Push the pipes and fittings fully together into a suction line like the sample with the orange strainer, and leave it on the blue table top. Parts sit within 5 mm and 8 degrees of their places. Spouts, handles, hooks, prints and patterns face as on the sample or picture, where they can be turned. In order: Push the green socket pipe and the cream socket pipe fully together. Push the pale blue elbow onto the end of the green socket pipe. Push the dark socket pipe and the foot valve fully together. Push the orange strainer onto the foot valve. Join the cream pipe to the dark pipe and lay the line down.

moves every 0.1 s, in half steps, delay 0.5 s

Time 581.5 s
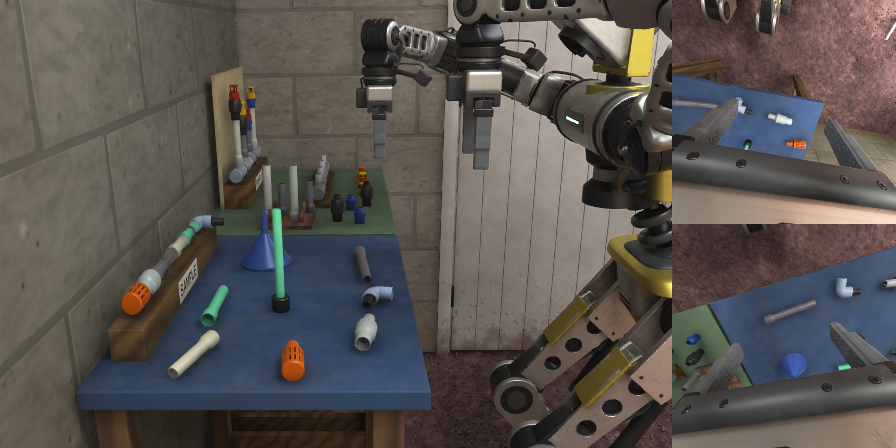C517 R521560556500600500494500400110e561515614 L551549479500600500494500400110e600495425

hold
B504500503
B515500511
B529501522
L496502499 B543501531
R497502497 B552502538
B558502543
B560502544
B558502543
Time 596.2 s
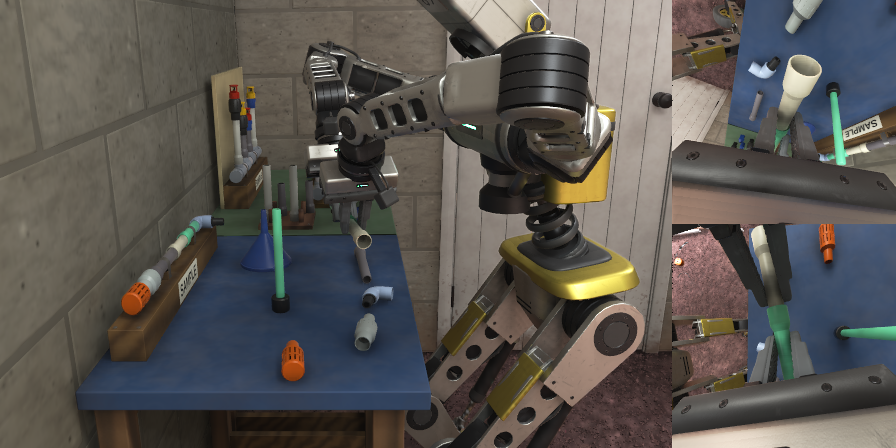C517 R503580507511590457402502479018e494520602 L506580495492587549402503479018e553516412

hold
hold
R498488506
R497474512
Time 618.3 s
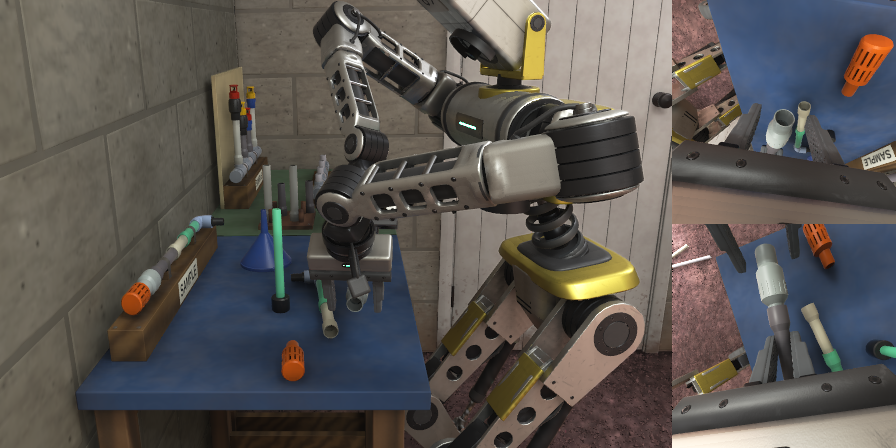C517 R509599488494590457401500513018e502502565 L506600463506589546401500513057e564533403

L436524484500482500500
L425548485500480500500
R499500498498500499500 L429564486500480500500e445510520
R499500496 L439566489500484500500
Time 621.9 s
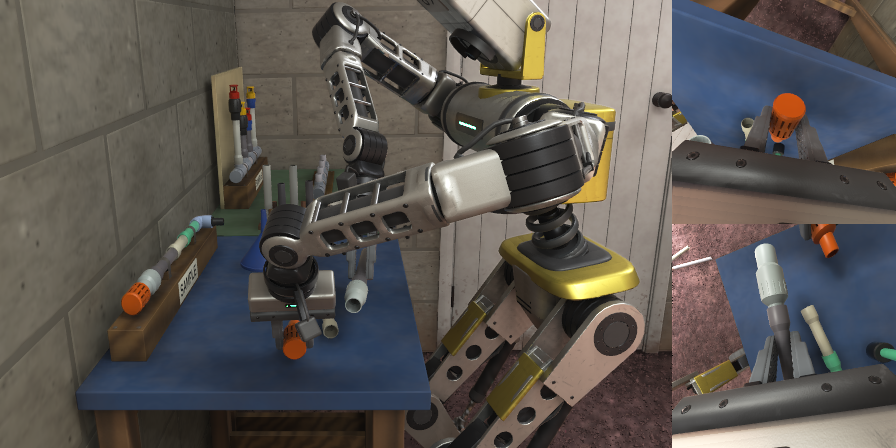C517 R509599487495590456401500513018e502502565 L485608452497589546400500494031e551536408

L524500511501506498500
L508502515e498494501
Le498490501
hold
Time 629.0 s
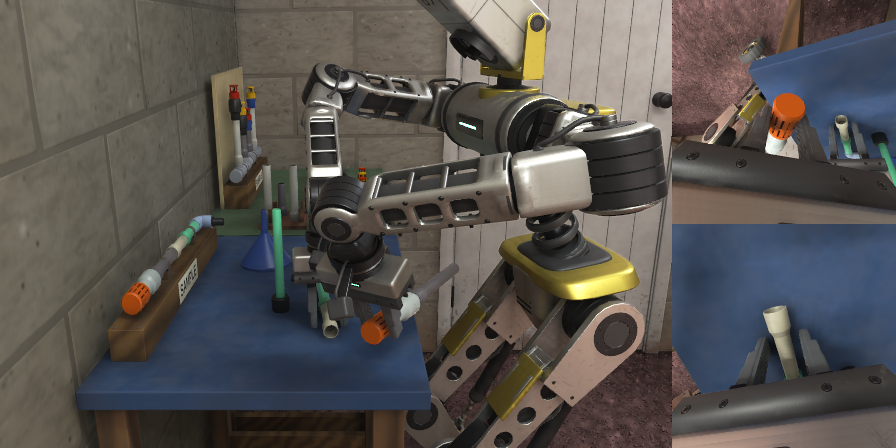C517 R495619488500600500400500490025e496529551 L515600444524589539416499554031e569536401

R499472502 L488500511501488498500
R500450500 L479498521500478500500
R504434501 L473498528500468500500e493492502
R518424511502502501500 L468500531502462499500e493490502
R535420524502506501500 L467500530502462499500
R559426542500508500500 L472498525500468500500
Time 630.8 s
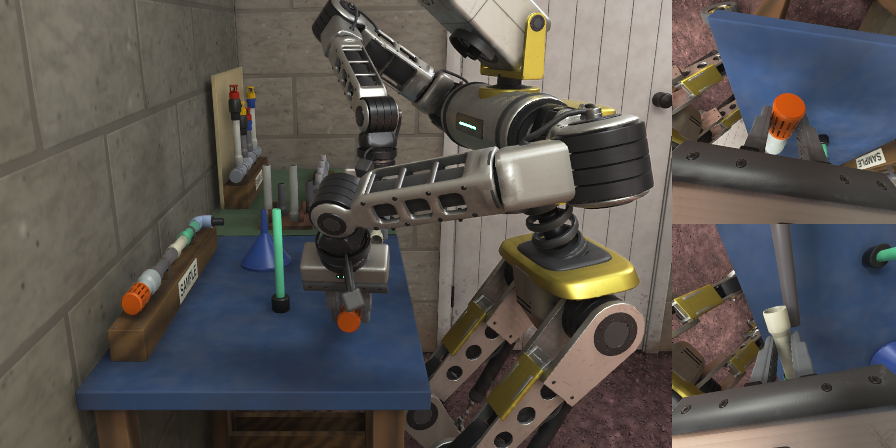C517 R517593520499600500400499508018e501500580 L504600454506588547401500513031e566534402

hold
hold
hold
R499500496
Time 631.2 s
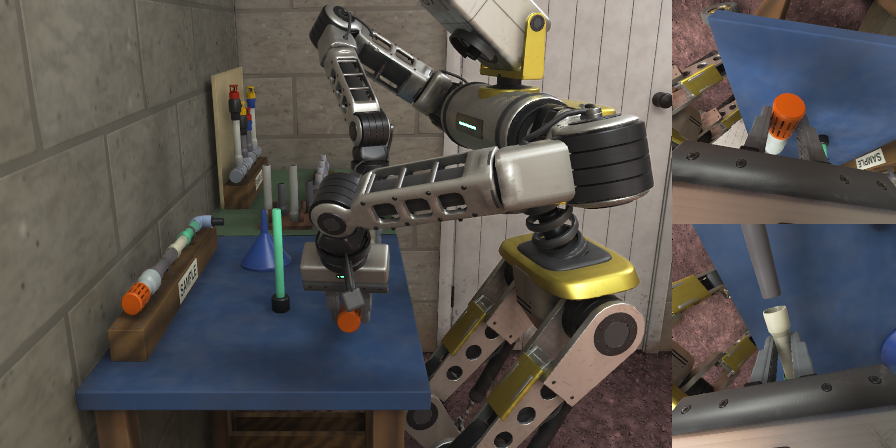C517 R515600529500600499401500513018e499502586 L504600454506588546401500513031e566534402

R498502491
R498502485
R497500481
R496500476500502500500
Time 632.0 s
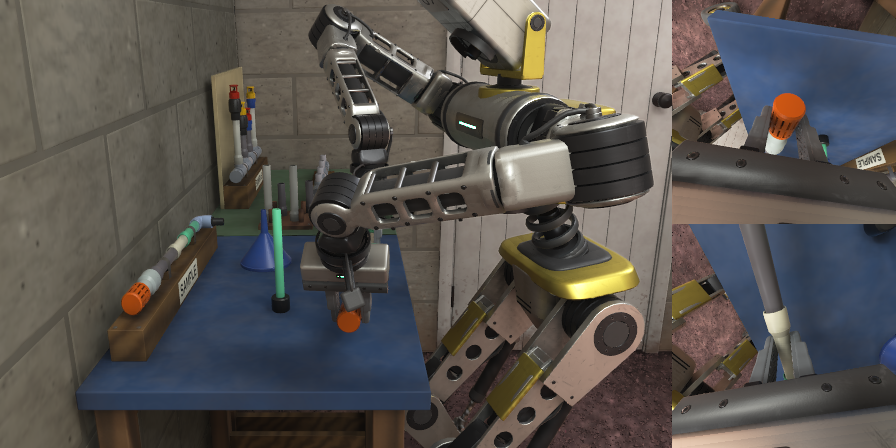C517 R514600525500600500401500513018e499502582 L504600454506588546401500513031e566534402

R494492469489500503500 L508498529509502498500
R492490462487500503500 L509498534509504496500
R491490460482498503500 L510500538511504497500
R491490460 L511500541
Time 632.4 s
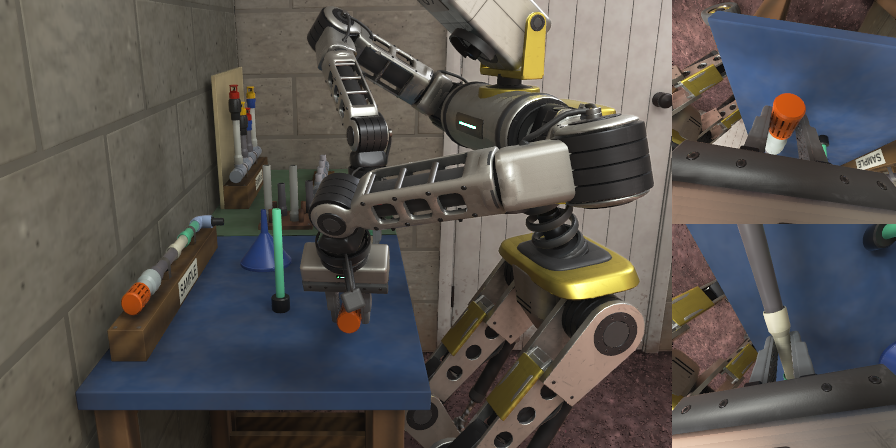C517 R513600521500600501401500514018e499504578 L504600454507588546401500513031e566534402

hold
hold
R491490460485500502500
hold
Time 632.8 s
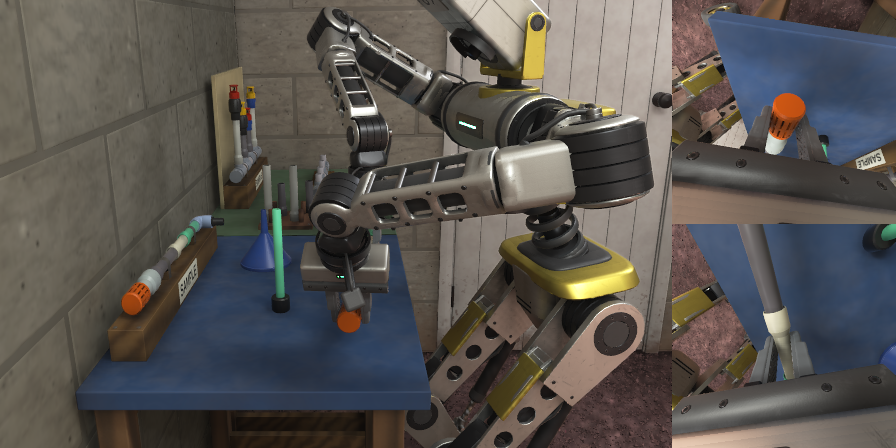C517 R513600521500600500401500514018e499504578 L504600454507588546401500513031e566534402

hold
R494492471489500501500 L506500529509504498500
R497496482494500500500 L506500516504502499500
R498500493498500499500 L502500507502500499500
R501500504502500501500 L500500500500500500500
R500500506 L499500498
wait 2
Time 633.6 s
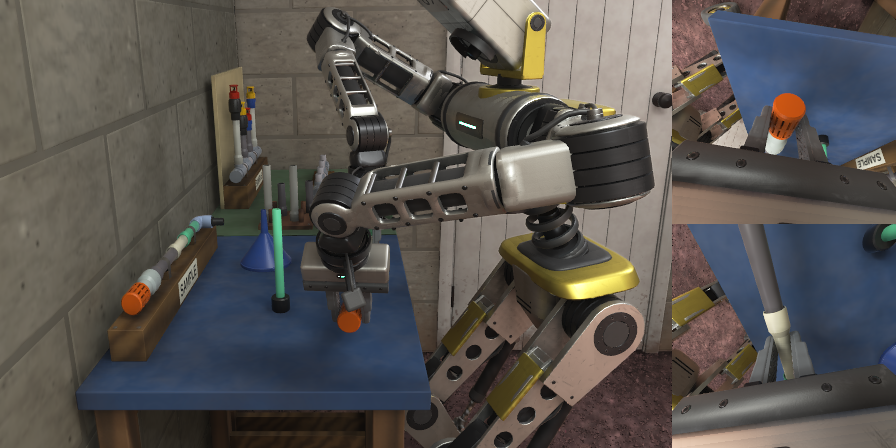C517 R513600521500600500401500514018e499504578 L504600454506588546401500513031e566534402

R494510521 L494508513
R488522534500500500500 L488520528
R485538537 L484536533
R487550532500502500500e490518507 L487548532
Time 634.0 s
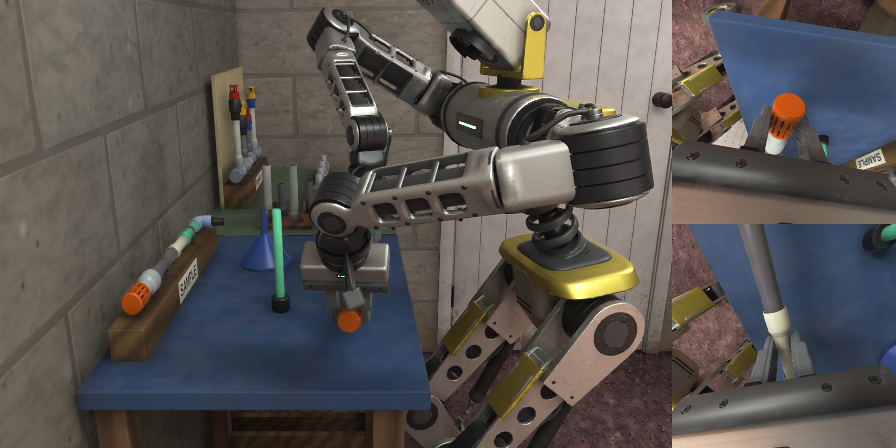C517 R513600521500600500401500513018e499504578 L505600454507588546401500513031e566534402

R492556521e490520491 L492556521
R498554508500500500500 L498554508
R500544500 L500544500500500500500
R500532500e486530492 L501530498e489504503
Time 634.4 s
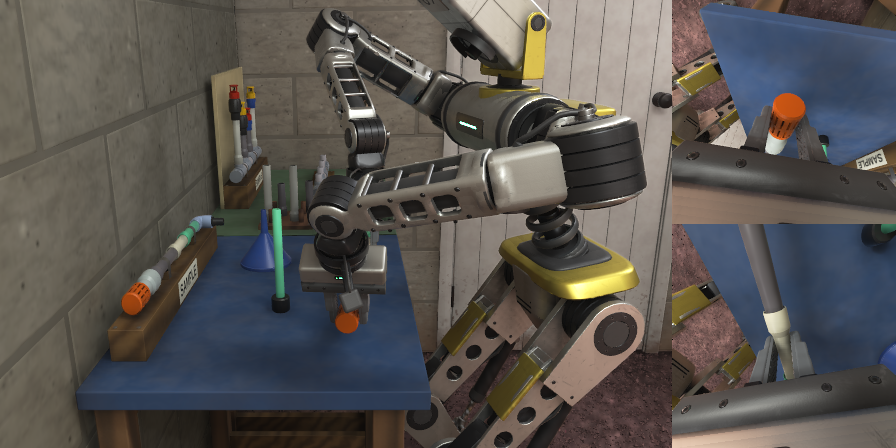C517 R512602524500600499401500513018e498505581 L503602457506588546401500513031e563534403

R500520500e486528504 L500518500
R500510500e490524507 L500508500
L500502500
hold
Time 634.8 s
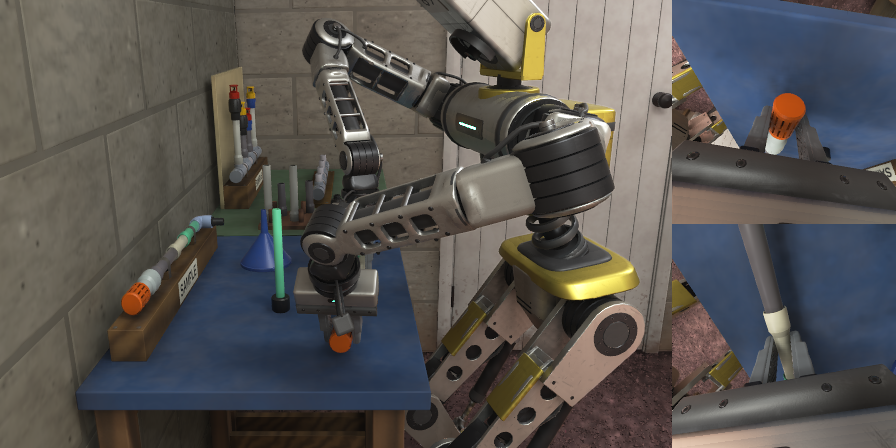C517 R510614529500600499401500514018e495510580 L501613462507589546401501513031e557537405

hold
R500502500500500500526 L500500500500500500526
hold
hold
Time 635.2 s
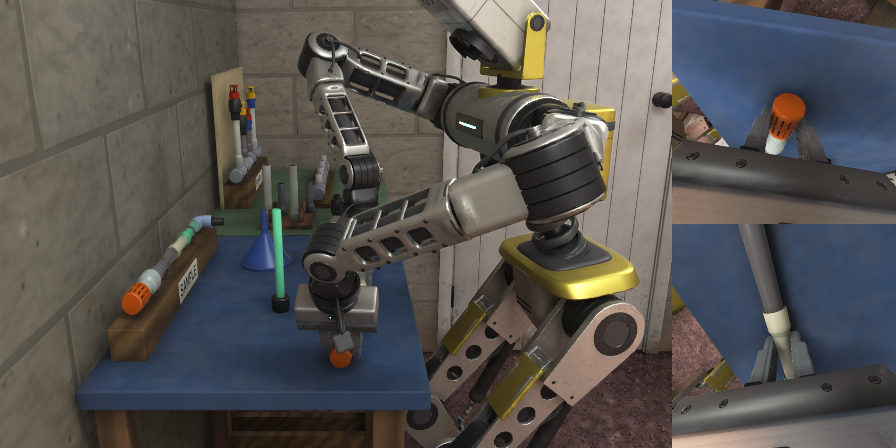C517 R510619529500600499401500514018e493515580 L501618461507589546401500513031e555538405

hold
R500490500 L500490500
R500474500 L500474500
R500448500 L500448500
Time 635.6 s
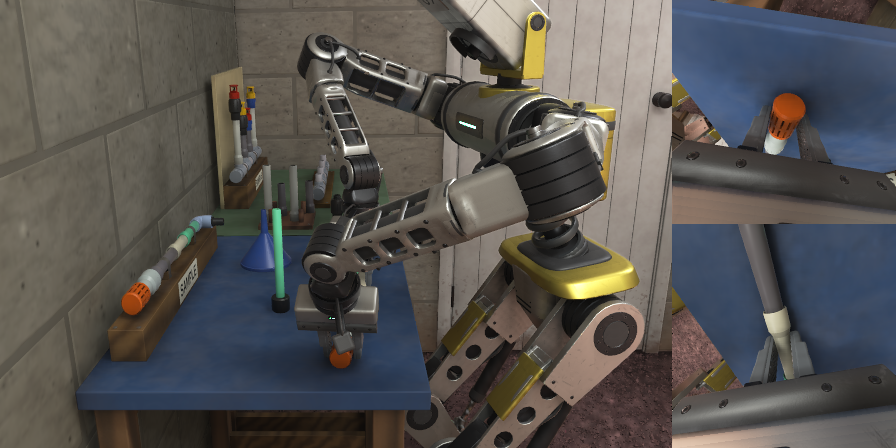C517 R510619529500600499401500514030e492516580 L501618461506589546401500513049e555538405

R500420500 L502422501
R502418501 L502418501
R502438501 L500438500
R500464500 L500464500
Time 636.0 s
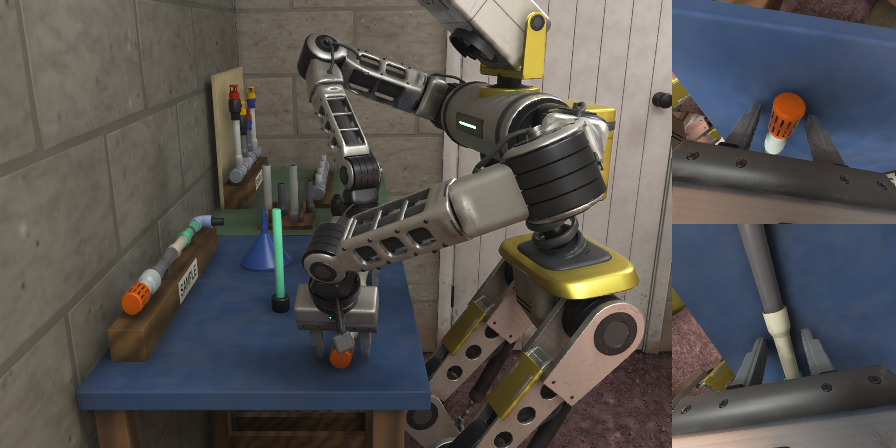C517 R510619529500600499401500514044e493515580 L501618461506589546401500513057e555538405

hold
L500498500
hold
R500500500
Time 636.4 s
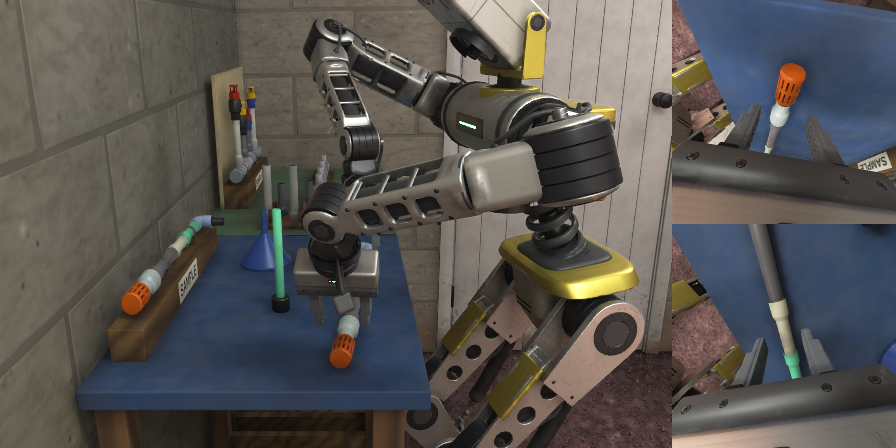C517 R510604529500600499401500514044e496507587 L502603462506589546401500513057e559534404

hold
hold
hold
hold
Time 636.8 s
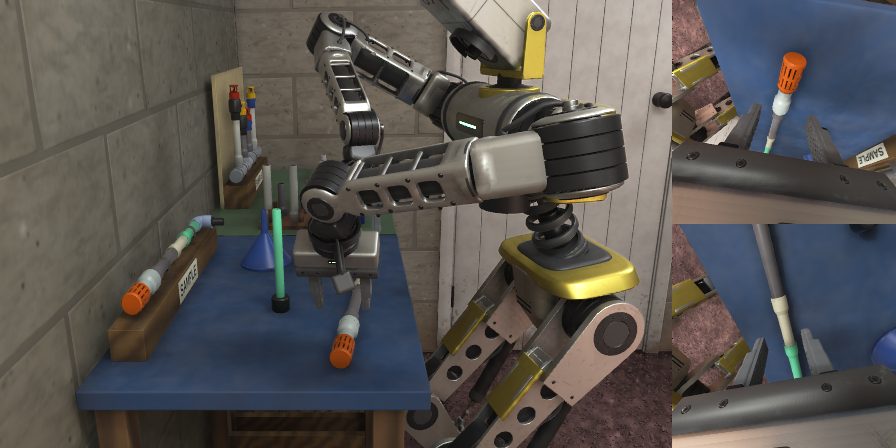C517 R510599529500600499401500514044e498506589 L502598461506589546401500513057e560532404

hold
hold
hold
hold
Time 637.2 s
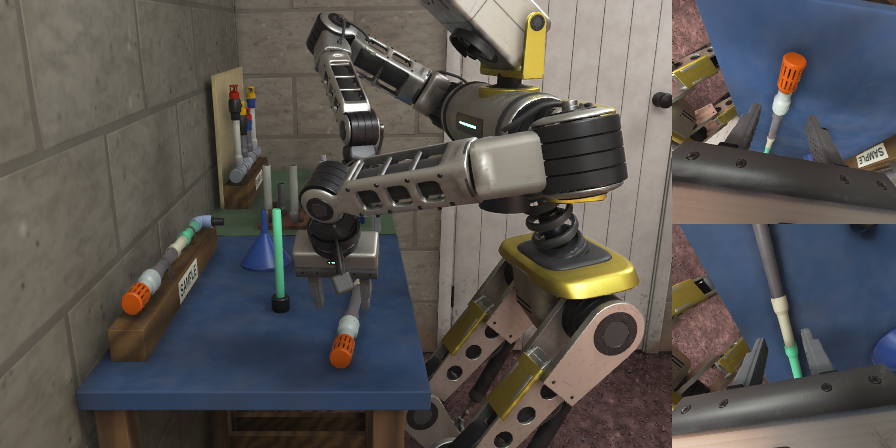C517 R510599529500600499401500514044e498506589 L501598461506589546401500513057e560532404

hold
hold
hold
hold
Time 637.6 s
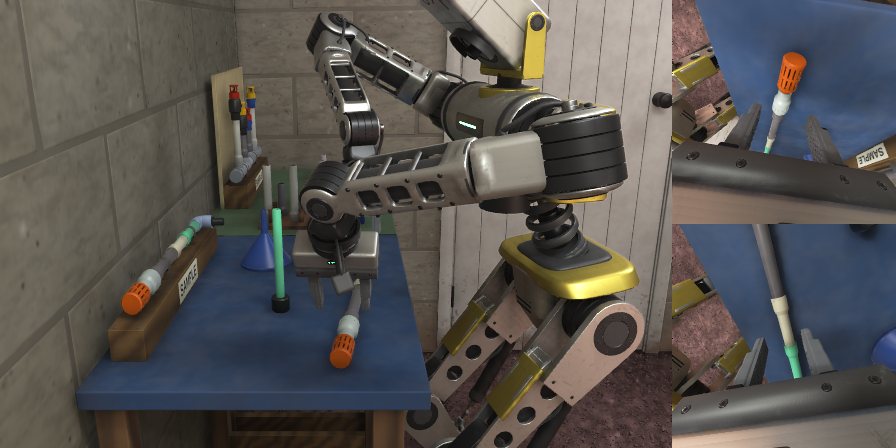C517 R510599529500600499401500514044e498506589 L501598461506589546401500513057e560532404

done
